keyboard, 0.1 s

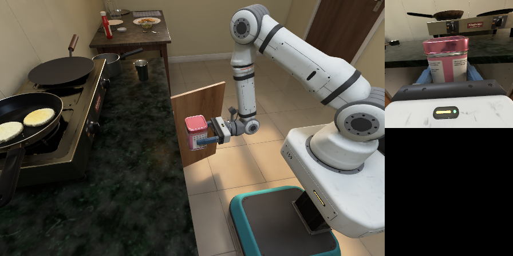R 22 540 527, -97 3 -25, -25 0 97, 73. Camera 910, 0 69 72, 100 -1 0

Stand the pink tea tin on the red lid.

> d1 f21 s9 x10
